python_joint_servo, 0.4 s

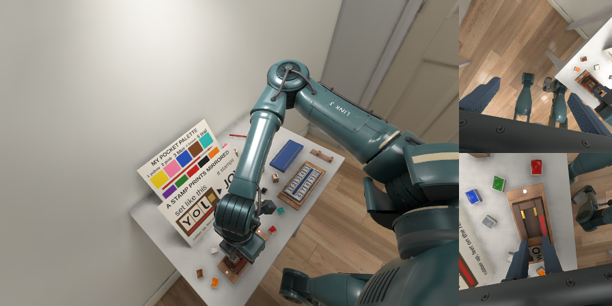R joints 102 38 -110 124 -89 73 20, 351 -119 54, 0 1 -100, -90 44 1, 21. L joints 117 39 -92 107 -65 98 -110, 394 134 252, 0 0 -100, 0 -100 0, 110. Torso joints 320. Base. Camera 291 24 623, 23 -59 -77, -96 -26 -8
right.servo_j([1.788, 0.667, -1.927, 2.165, -1.547, 1.281, 0.354])
right.gripper.move(0.021)
left.servo_j([2.048, 0.673, -1.609, 1.876, -1.135, 1.703, -1.916])
left.gripper.move(0.110)
torso.move(0.320)
base.move(0.000, 0.000, 0.000)

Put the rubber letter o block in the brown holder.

right.servo_j([1.757, 0.651, -1.943, 2.148, -1.582, 1.262, 0.361])
right.gripper.move(0.000)
left.servo_j([2.047, 0.672, -1.610, 1.874, -1.135, 1.703, -1.918])
